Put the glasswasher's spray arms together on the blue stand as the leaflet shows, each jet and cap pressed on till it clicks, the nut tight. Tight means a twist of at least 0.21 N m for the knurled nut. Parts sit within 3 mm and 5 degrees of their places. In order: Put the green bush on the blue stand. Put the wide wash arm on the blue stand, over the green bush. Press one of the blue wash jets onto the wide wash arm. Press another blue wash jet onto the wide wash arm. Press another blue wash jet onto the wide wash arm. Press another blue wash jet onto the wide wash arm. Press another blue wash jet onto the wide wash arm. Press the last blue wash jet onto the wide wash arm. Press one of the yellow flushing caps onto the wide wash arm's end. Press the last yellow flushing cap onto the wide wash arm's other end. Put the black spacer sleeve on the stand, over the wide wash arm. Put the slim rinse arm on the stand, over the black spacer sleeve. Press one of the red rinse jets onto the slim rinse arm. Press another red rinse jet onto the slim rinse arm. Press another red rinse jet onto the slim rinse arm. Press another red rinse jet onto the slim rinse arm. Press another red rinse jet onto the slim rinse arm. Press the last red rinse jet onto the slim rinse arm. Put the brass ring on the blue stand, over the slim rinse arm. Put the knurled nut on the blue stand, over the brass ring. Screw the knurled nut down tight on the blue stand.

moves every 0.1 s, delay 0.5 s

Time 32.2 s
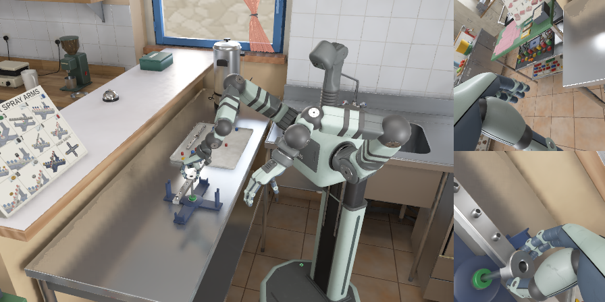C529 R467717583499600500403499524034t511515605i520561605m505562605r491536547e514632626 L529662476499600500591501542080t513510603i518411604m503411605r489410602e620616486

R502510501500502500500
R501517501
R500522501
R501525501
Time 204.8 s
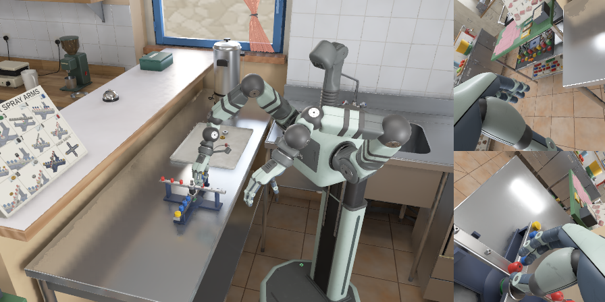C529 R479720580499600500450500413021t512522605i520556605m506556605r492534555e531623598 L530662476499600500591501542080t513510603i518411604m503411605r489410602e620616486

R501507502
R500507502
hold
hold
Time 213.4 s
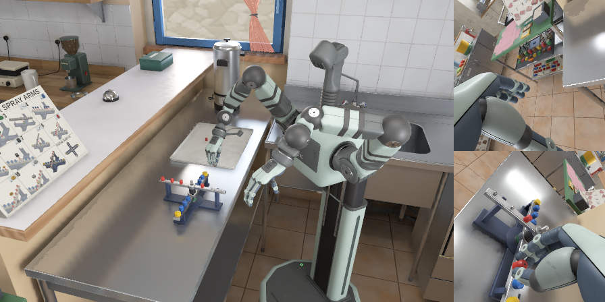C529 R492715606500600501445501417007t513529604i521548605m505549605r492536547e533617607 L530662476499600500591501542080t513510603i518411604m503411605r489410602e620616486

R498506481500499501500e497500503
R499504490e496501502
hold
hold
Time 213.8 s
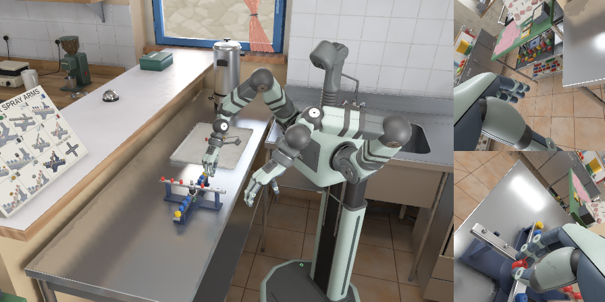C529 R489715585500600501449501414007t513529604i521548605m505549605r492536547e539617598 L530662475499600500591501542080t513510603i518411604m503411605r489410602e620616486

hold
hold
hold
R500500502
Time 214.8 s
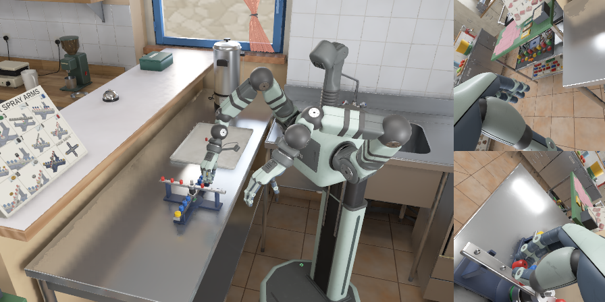C529 R488717577499600501450501413007t513529604i521548605m505549605r492536547e539616599 L530662476499600500591501542080t513510603i518411604m503411605r489410602e620616486

R505510499t500510497i498494498
R502509500
R501507501
R501505501
R501504501
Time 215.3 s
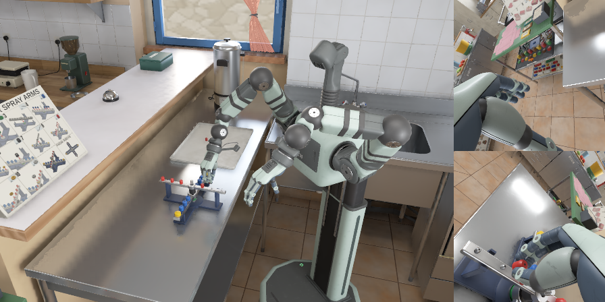C529 R488718577499600500450500413007t513529604i521548605m505549605r492536547e538617599 L530662476499600500591501542080t513510603i518411604m503411605r489410602e620616486

R500504501
R500503501
R500502501
R501501501
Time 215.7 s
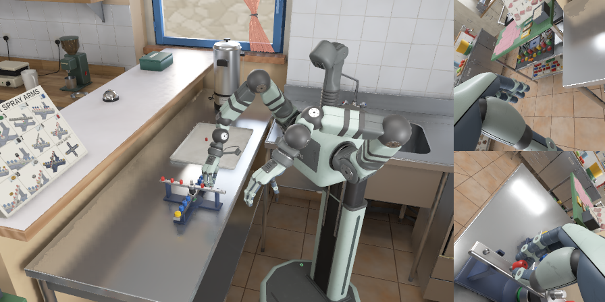C529 R489721577499600499450499413007t512529604i520548605m505549605r492536547e536619598 L530662476499600500591501542080t513510603i518411604m503411605r489410602e620616486

hold
hold
hold
Rt500505499i499497499m500497499
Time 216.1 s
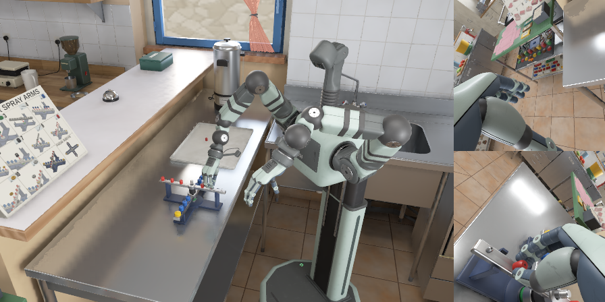C529 R489723577499600499450499413007t512529604i520548605m505549605r492536547e535620598 L530662476499600500591501542080t513510603i518411604m503411605r489410602e620616486

Rt501500500i500499500m500499500
Rt500499500i500501500m500501500
Ri500501500m500501500
Rt500500499i500502500m500502500
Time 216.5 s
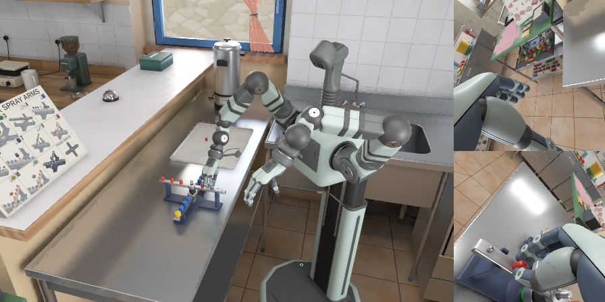C529 R489723577499600499450499413007t512529604i520548605m505549605r492536547e535620598 L530662476499600500591501542080t513510603i518411604m503411605r489410602e620616486

Rt500499500
Rt500495500i500506500m500506500
Rt500494500i500507499r500499504
Rt500496500i500506500r500498505
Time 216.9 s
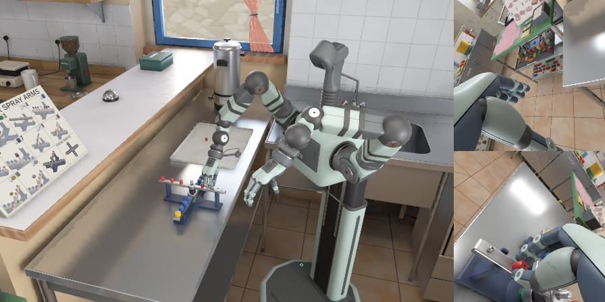C529 R489723577499600499450499413010t512527605i520548605m505550605r492536547e535620598 L530662476499600500591501542080t513510603i518411604m503411605r489410602e620616486

Rt501499500i500503500r500498506
R500496502r500499504
R500489501r500500504
R498487497
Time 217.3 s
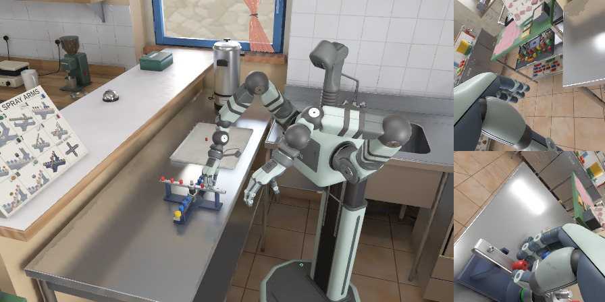C529 R489723577499600499450499413015t512525604i520552605m505553605r492536547e535620598 L530662476499600500591501542080t513510603i518411604m503411605r489410602e620616486

R495491490r500500502e502497504
R494498488e497500506
R496502494
R499505499
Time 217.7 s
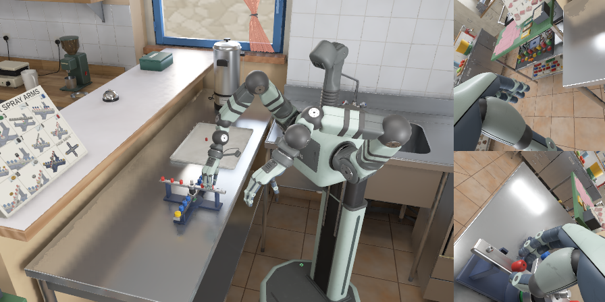C529 R489722577499600499450499413021t513522604i520556605m505556605r492534554e536619598 L530662476499600500591501542080t513510603i518411604m503411605r489410602e620616486

R500507502
R501507502t499500500
hold
R500507501
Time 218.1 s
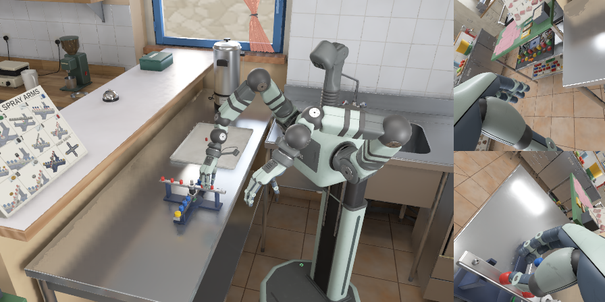C529 R487720573500600499450499413021t513522604i520556605m505556605r492534556e536618600 L530662475499600500591501542080t513510603i518411604m503411605r489410602e620616486

Rt499499501
hold
R501504502
R501499502
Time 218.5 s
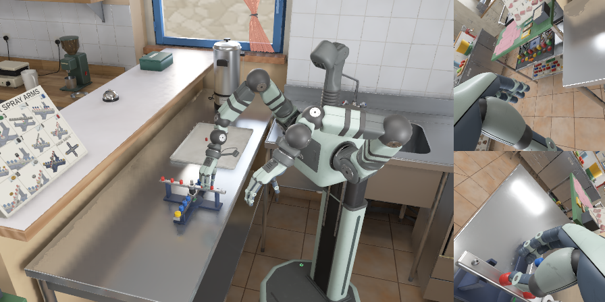C529 R487720573499600499450499413021t513523604i520556605m505556605r492534556e535618600 L530662476499600500591501542080t513510603i518411604m503411605r489410602e620616486

R500495506
R500491513
R500489524499501500500
R500491534499502500500t501500500
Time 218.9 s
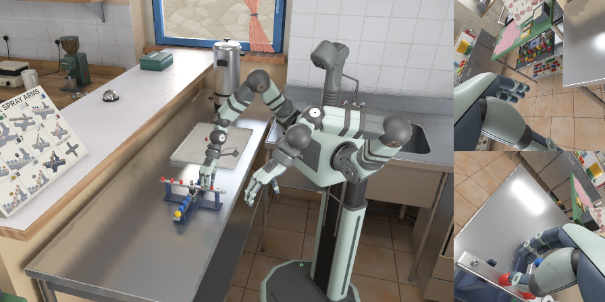C529 R487720573499600500450499413021t513522604i520556605m505556605r492534556e535618600 L530662476499600500591501542080t513510603i518411604m503411605r489410602e620616486

R498493543500504500500
R496495550500507500500
R496496553500508500500
R497496554500508500500
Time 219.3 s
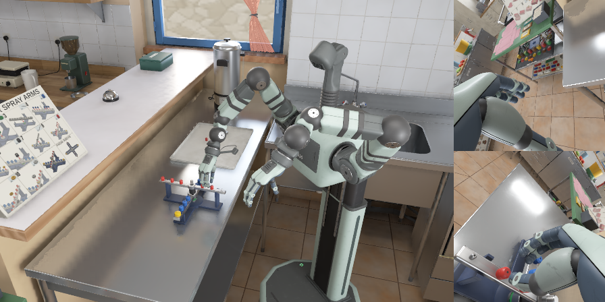C529 R486718578500600499450499414022t512522605i520556605m505556605r492534556e536616603 L530662475499600500591501542080t513510603i518411604m503411605r489410602e620616486

R497497554500508500500
R497498555500508500500
R497499555500508500500e495501529
R496499554501508500500
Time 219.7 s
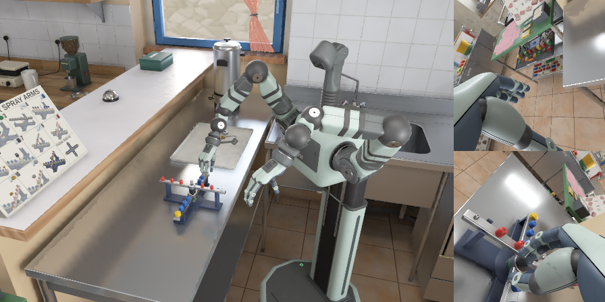C529 R485716595499600499443499418022t513522605i520556605m505556605r492534556e535614612 L530662476499600500591501542080t513510603i518411604m503411605r489410602e620616486

R496500555501508500500
R497500555500508500500
R497500555500508500500
R497501555500508500500
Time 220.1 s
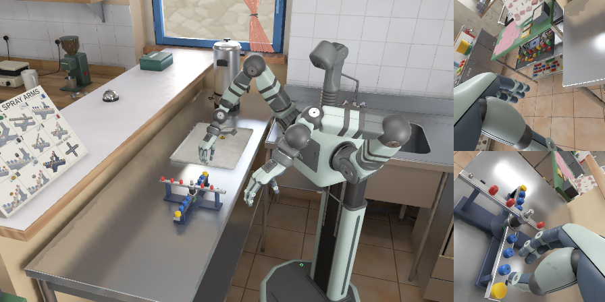C529 R484715618499600499434499425022t513522605i520556605m505556605r492534556e534612627 L530662476499600500591501542080t513510603i518411604m503411605r489410602e620616486

R496502554500508500500e491513522
R496502554501508500500e491514520
R497503553501508500500e495514526
R497503554500508501500e499515531
